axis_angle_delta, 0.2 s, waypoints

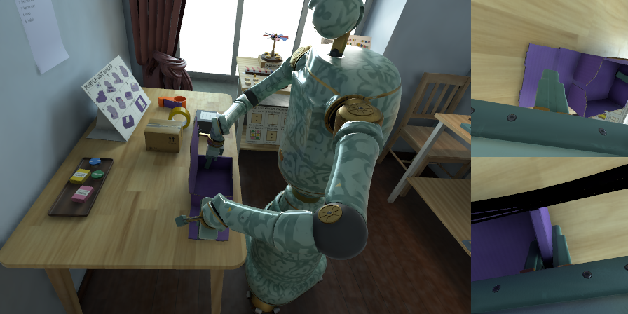R 432 -112 762, 22 -1 -98, -3 -100 0, 9. L 442 260 834, 24 -49 -84, -3 -87 49, 0. Base. Camera 429 785 1516, -10 -78 -61, -99 5 11

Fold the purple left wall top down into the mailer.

right position: 0.1 0.0 -0.1; rotation: -0.38 -0.89 0.24 0.4; gripper: 0.0
left position: 0.9 2.1 -1.1; rotation: -0.86 0.47 -0.21 4.8
base: 0.0 0.0 0.0
